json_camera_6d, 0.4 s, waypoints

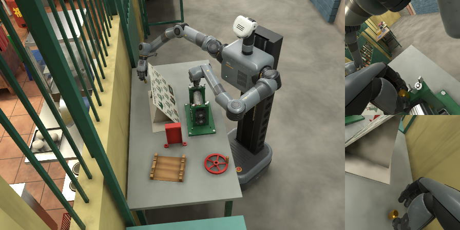R -213 -293 2341, 8 68 73, -33 71 -62, 34, tips 17 21 123, 26 72 124, 6 72 124, -13 40 67. L 158 -195 1993, 7 67 74, 7 74 -67, 8, tips 17 -32 123, 25 -60 125, 6 -55 124, -13 -42 57. Base. Camera 1547, -9 -68 -73
{"right": {"position": [-0.213, -0.293, 2.341], "rotation": [0.942, 0.190, -0.277, -0.327, 0.712, -0.622], "gripper": 0.034, "thumb": [0.017, 0.021, 0.123], "index": [0.026, 0.072, 0.124], "middle": [0.006, 0.072, 0.124], "ring": [-0.013, 0.040, 0.067]}, "left": {"position": [0.158, -0.195, 1.993], "rotation": [0.995, -0.097, -0.009, 0.066, 0.737, -0.672], "gripper": 0.008, "thumb": [0.017, -0.032, 0.123], "index": [0.025, -0.060, 0.125], "middle": [0.006, -0.055, 0.124], "ring": [-0.013, -0.042, 0.057]}, "base": [0.000, 0.000, 0.000]}

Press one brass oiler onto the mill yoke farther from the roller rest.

{"right": {"position": [-0.214, -0.292, 2.343], "rotation": [0.942, 0.188, -0.279, -0.326, 0.712, -0.622], "gripper": 0.034, "thumb": [0.017, 0.021, 0.123], "index": [0.026, 0.072, 0.124], "middle": [0.006, 0.072, 0.124], "ring": [-0.013, 0.040, 0.066]}, "left": {"position": [0.160, -0.185, 2.005], "rotation": [0.995, -0.102, -0.016, 0.064, 0.733, -0.677], "gripper": 0.000, "thumb": [0.026, -0.080, 0.093], "index": [0.023, -0.031, 0.111], "middle": [0.006, -0.031, 0.108], "ring": [-0.013, -0.042, 0.056]}, "base": [0.000, 0.000, 0.000]}
